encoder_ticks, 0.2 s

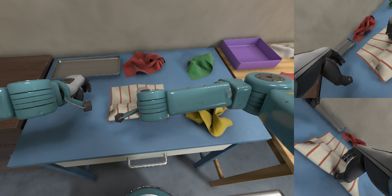R joints 76 20 -90 118 25 -97 94, 461 -22 801, 4 0 -100, 100 -1 4, 47, tips 15 18 124, 21 81 125, 4 81 125. L joints 86 54 -90 135 30 -82 85, 487 180 863, 14 0 -99, -99 1 -14, 52, tips 15 -14 124, 21 -80 125, 4 -80 125. Torso joints 219. Base. Head -6 54. Camera 178 -7 1262, 58 -6 -81, -10 -99 0
2914,2275,1024,3387,2337,944,3113,47,15,18,124,21,81,125,4,81,125,3025,2659,1029,3582,2386,1114,3015,52,15,-14,124,21,-80,125,4,-80,125,219,0,0,2048,1983,2666

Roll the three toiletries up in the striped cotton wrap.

2914,2275,1024,3386,2335,945,3113,32,16,29,122,21,74,125,4,78,124,3025,2659,1029,3582,2386,1114,3015,51,15,-14,124,21,-80,125,4,-80,125,219,0,0,2048,1983,2666
